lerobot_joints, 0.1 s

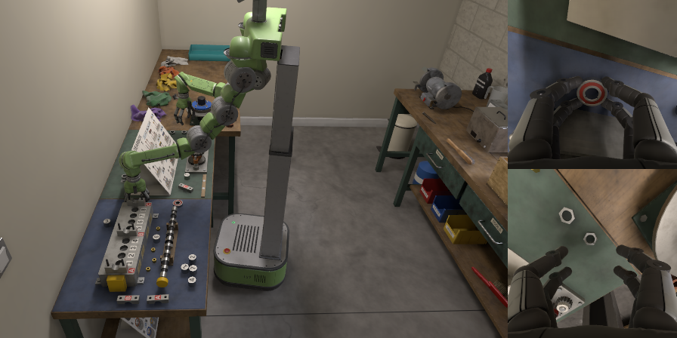R joints 12 -18 63 51 140 119 -113, 473 -284 902, 0 0 -100, -50 -86 0, 71, tips 19 -43 146, 18 43 147, -18 43 147, -18 -42 147. L joints 26 23 7 55 148 104 145, 519 409 818, 0 -1 -100, -92 -40 0, 26, tips 19 20 146, 18 -22 146, -18 -22 146, -18 21 146. Torso joints 822. Base. Camera -120 1704 2023, 7 -81 -58, -99 -11 5
{"right_j1.pos": 12.4, "right_j2.pos": -18.1, "right_j3.pos": 63.4, "right_j4.pos": 51.3, "right_j5.pos": 139.5, "right_j6.pos": 118.8, "right_j7.pos": -112.5, "right_grip.pos": 56, "right_thumb_x.pos": 18.8, "right_thumb_y.pos": -43.1, "right_thumb_z.pos": 146.5, "right_index_x.pos": 18.4, "right_index_y.pos": 43.4, "right_index_z.pos": 146.6, "right_middle_x.pos": -18.4, "right_middle_y.pos": 42.6, "right_middle_z.pos": 146.6, "right_ring_x.pos": -18.4, "right_ring_y.pos": -42.5, "right_ring_z.pos": 146.6, "left_j1.pos": 26.1, "left_j2.pos": 23.4, "left_j3.pos": 7.4, "left_j4.pos": 55.2, "left_j5.pos": 148.0, "left_j6.pos": 103.7, "left_j7.pos": 144.9, "left_grip.pos": 21, "left_thumb_x.pos": 18.9, "left_thumb_y.pos": 20.1, "left_thumb_z.pos": 146.2, "left_index_x.pos": 18.4, "left_index_y.pos": -21.8, "left_index_z.pos": 146.4, "left_middle_x.pos": -18.4, "left_middle_y.pos": -22.1, "left_middle_z.pos": 146.1, "left_ring_x.pos": -18.4, "left_ring_y.pos": 21.3, "left_ring_z.pos": 146.1, "t1.pos": 822.3, "forward.pos": 0.0, "left.pos": 0.0, "turn_left.pos": 0.0}

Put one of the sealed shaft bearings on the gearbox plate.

{"right_j1.pos": 12.4, "right_j2.pos": -18.2, "right_j3.pos": 63.4, "right_j4.pos": 51.3, "right_j5.pos": 139.5, "right_j6.pos": 118.8, "right_j7.pos": -112.5, "right_grip.pos": 56, "right_thumb_x.pos": 18.8, "right_thumb_y.pos": -43.0, "right_thumb_z.pos": 146.5, "right_index_x.pos": 18.4, "right_index_y.pos": 42.6, "right_index_z.pos": 146.6, "right_middle_x.pos": -18.4, "right_middle_y.pos": 42.9, "right_middle_z.pos": 146.6, "right_ring_x.pos": -18.4, "right_ring_y.pos": -42.1, "right_ring_z.pos": 146.8, "left_j1.pos": 26.1, "left_j2.pos": 22.8, "left_j3.pos": 8.1, "left_j4.pos": 56.1, "left_j5.pos": 147.4, "left_j6.pos": 105.2, "left_j7.pos": 144.3, "left_grip.pos": 9, "left_thumb_x.pos": 18.4, "left_thumb_y.pos": 2.2, "left_thumb_z.pos": 138.5, "left_index_x.pos": 18.4, "left_index_y.pos": 3.9, "left_index_z.pos": 135.3, "left_middle_x.pos": -18.4, "left_middle_y.pos": 3.5, "left_middle_z.pos": 135.1, "left_ring_x.pos": -18.4, "left_ring_y.pos": -2.8, "left_ring_z.pos": 135.9, "t1.pos": 822.3, "forward.pos": 0.0, "left.pos": 0.1, "turn_left.pos": 0.0}
